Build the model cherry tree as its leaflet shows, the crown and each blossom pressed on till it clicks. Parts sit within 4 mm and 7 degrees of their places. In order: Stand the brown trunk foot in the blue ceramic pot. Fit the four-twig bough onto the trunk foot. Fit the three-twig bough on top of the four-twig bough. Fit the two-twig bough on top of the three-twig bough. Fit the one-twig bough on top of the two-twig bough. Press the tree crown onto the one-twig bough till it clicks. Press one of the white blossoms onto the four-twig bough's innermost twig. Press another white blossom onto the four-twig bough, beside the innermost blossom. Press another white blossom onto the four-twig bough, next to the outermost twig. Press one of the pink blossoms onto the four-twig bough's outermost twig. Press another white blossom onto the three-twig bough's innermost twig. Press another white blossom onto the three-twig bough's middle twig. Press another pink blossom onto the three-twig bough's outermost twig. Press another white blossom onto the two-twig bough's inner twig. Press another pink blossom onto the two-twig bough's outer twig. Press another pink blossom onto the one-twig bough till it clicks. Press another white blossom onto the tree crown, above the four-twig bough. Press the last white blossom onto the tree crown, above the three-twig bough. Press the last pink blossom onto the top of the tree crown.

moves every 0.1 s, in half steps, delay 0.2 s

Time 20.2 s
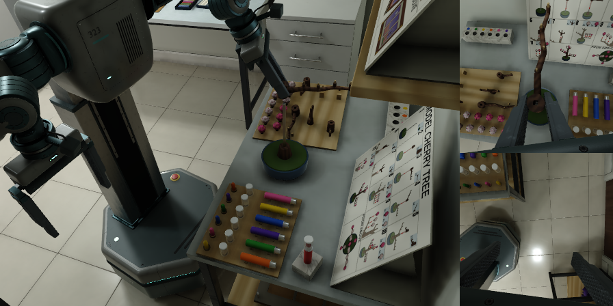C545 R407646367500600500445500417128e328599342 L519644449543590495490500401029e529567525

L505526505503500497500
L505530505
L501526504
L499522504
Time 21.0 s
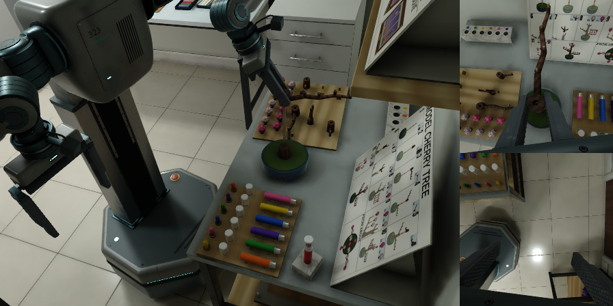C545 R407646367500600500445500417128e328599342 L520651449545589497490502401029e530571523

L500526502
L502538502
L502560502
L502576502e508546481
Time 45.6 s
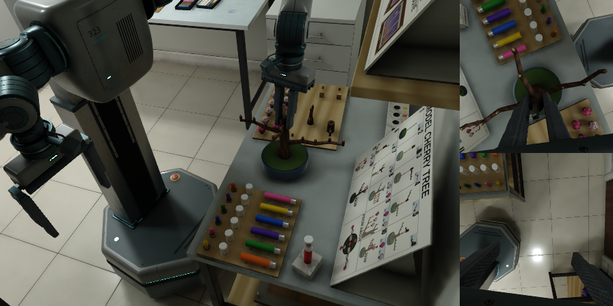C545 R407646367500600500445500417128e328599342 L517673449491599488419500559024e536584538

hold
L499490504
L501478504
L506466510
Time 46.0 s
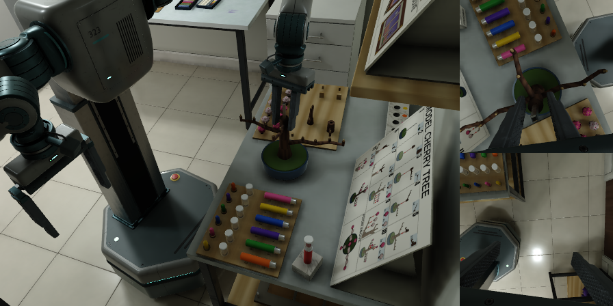C545 R407646367500600500445500417128e328599342 L517673449491599488420500559039e536584538

L513460515
L525466526502498498500
L538480539505498497500
L558506552507496495500e500500535
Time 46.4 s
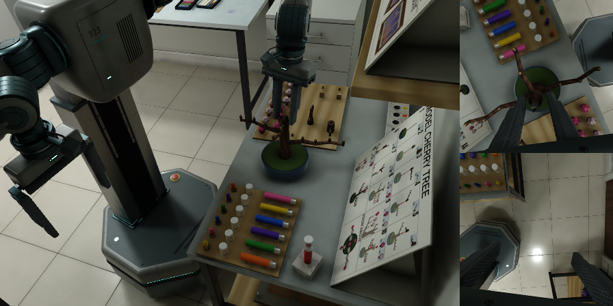C545 R407646367500600500445500417128e328599343 L519668451491599488419500559039e535581541

L578534565510496494500e502514535
L594560574510496492497e504526536
L605580581510496492500
L608592584510498492500
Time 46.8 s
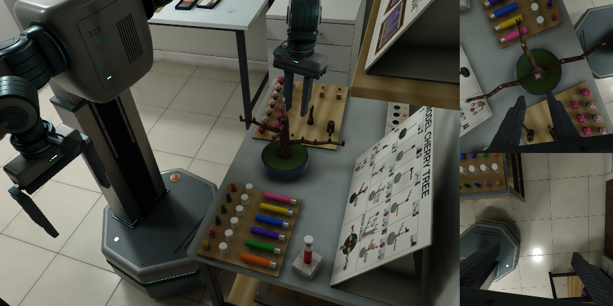C545 R407646367500600500445500417128e328599342 L531671460494600493418499558036e535583548

L608594586510498492500
L598588584508498494500e504546530
L584576574506498493500
L564558560
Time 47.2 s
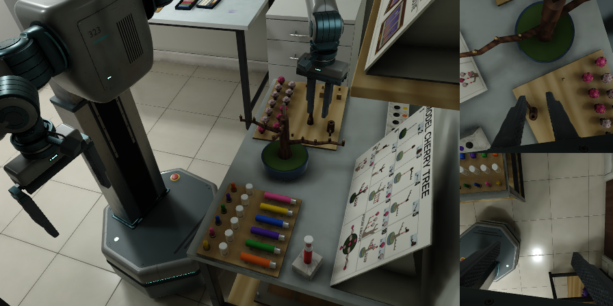C545 R407646367500600500445500417128e328599343 L549687474498600498417499556036e536591555

L542542542
L525524526
L510512512
hold
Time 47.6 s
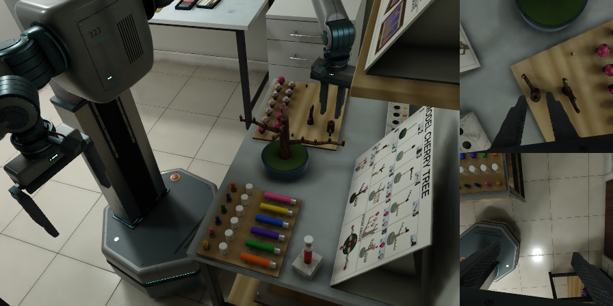C545 R407646367500600500445500417128e328599342 L557696482499600500417500556036e536596559

hold
hold
L500498502
hold
L500498500
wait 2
L498498500
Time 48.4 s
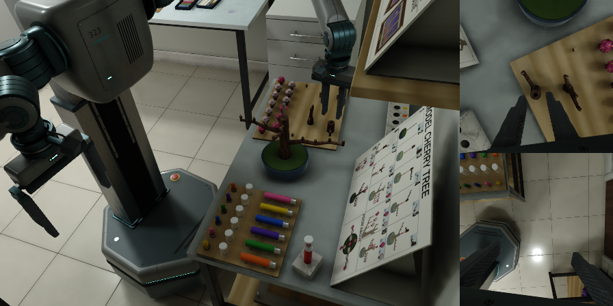C545 R407646367500600500445500417128e328599342 L558696483500600500417500556036e536596559

hold
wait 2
L500514502
L499530504502498500500
L501556504
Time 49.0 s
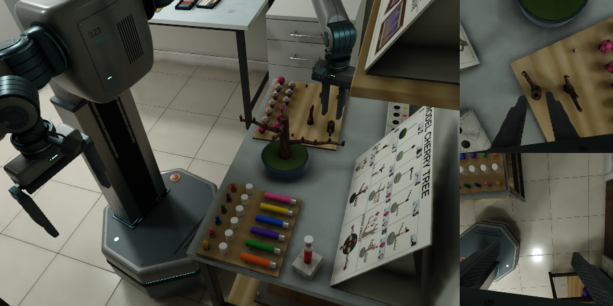C545 R407646367500600500445500417128e328599342 L558697482500600500417500556036e536596558

L501568504
L499566504e505536479
Re502502498 L500548502500500500500e504522482
L500526502
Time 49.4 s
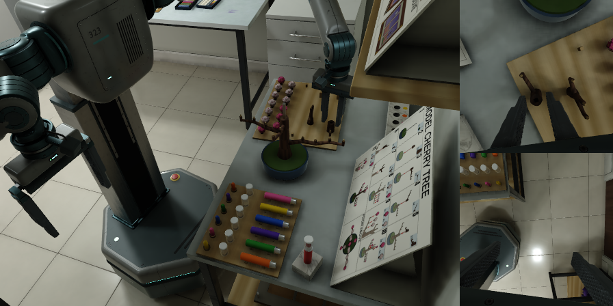C545 R407646367500600500445500417128e328599342 L558707483499600501417499555036e537602556

L498512502500500500465
hold
hold
hold
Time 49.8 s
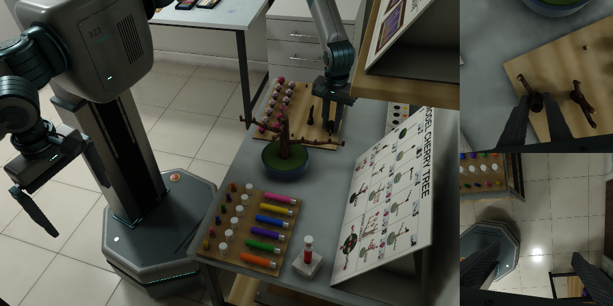C545 R407646367500600500445500417128e328599342 L558710483499600501417499555022e537603555

L500496502
L500486502
L500470502
L496452501500496500500
L492438498500488500500
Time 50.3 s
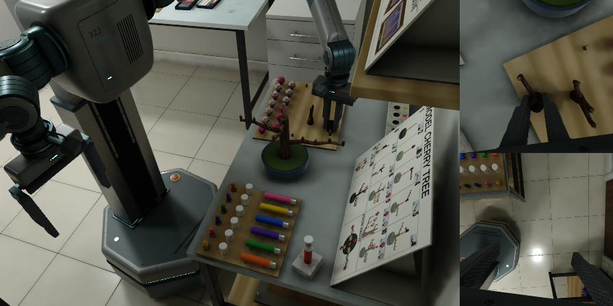C545 R407646367500600500445500417128e328599342 L558709483499600501417499555022e537603555

L485424495500470500500
L477416491500452500500e496456507
L472410488500436500500e496448501
L471412485500426500500e495446497
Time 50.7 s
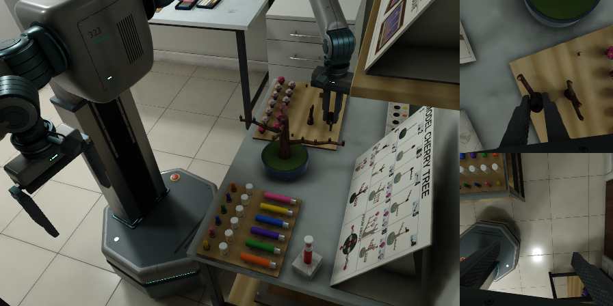C545 R407646367500600500445500417128e328599342 L557699482499600501411499547022e537599557

L469418485500420502500
L469424485500418502500
L469430485500416502500
L471434485500416500500e494460490
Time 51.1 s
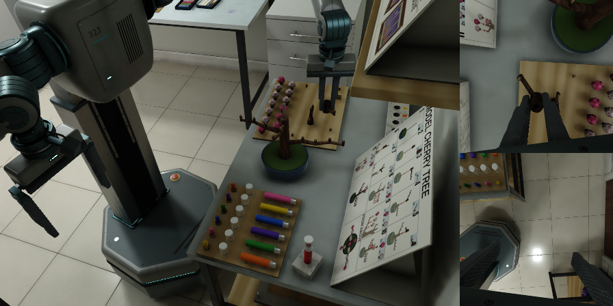C545 R407646367500600500445500417128e328599342 L552683479499600500400499499022e535588558

L471440483500416500500e494460488
L471444483500418500500e493460484
L469448481500418500500e494462482
L469452481500416500500e494466482
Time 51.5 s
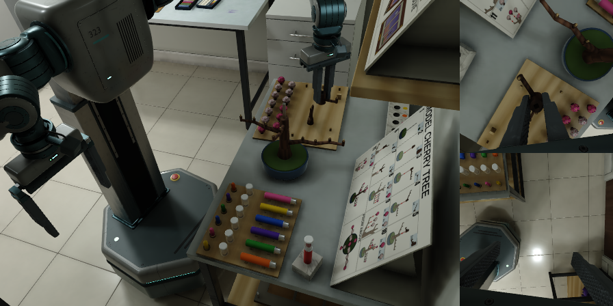C545 R407646367500600500445500417128e328599342 L547674476500600500409499458022e535583557

L469452481500416500500e492462480
L469454481500416500500e493466478
L468456478500416502500e491464475
L466458476500416502500e492466474
